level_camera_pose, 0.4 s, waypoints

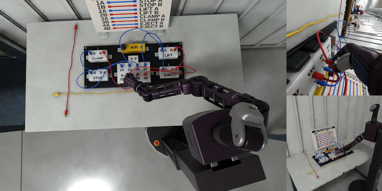R -89 1180 249, -4 61 79, -100 -1 -5, 3, tips 13 28 105, 13 49 106, 6 38 53, -8 36 47, -18 35 43. Base. Camera 2113, -1 99 11, 100 1 0
R478795312496561579400499495003t500500500i500500500m500500500r500500500l500500500 B500500500

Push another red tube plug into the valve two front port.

R478796312496561579400499495000t500512496i502488496r499499500l501499501
